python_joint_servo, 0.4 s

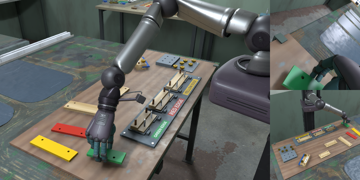R joints -2 82 58 94 -54 25 -43, 343 412 35, 0 0 -100, -37 93 0, 40, tips 15 18 124, 24 72 126, 6 72 125, -10 40 61, -21 39 55. Torso joints 778. Base. Camera -96 808 602, 55 -67 -50, -77 -64 1
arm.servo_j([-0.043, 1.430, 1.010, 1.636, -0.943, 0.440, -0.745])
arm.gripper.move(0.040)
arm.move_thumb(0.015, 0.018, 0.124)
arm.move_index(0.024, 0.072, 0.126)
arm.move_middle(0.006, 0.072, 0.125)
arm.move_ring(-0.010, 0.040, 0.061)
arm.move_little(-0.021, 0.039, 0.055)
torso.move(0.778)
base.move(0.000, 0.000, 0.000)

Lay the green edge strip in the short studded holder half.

arm.servo_j([-0.076, 0.992, 0.751, 1.958, -0.877, 0.043, -0.260])
arm.gripper.move(0.025)
arm.move_thumb(0.016, 0.029, 0.123)
arm.move_index(0.023, 0.065, 0.124)
arm.move_middle(0.006, 0.067, 0.124)
arm.move_ring(-0.010, 0.041, 0.058)
arm.move_little(-0.021, 0.040, 0.053)
